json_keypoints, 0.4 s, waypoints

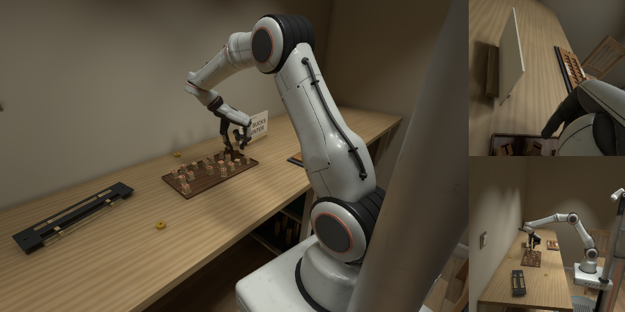R 638 -124 859, -1 0 -100, -34 -94 0, 14, tips 21 41 176, 22 91 178, 9 62 105, -14 57 94, -30 55 84. Base. Camera -100 355 1264, 75 -48 -46, -54 -84 -2
{"arm": {"points": [639.4, -124.1, 978.6, 644.2, -108.3, 858.5, 632.7, -140.1, 858.6], "thumb": [21.2, 41.3, 176.4], "index": [21.7, 91.0, 178.4], "middle": [9.0, 62.0, 105.4], "ring": [-13.9, 57.3, 93.5], "little": [-30.5, 55.4, 84.1]}, "base": [0.0, 0.0, 0.000]}

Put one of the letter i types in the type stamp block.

{"arm": {"points": [639.7, -125.4, 960.0, 643.3, -115.0, 839.9, 635.9, -136.8, 840.0], "thumb": [21.4, 49.3, 176.4], "index": [22.0, 83.1, 178.4], "middle": [8.7, 62.3, 104.9], "ring": [-13.9, 57.4, 93.3], "little": [-30.4, 55.8, 83.8]}, "base": [0.2, -0.1, 0.000]}
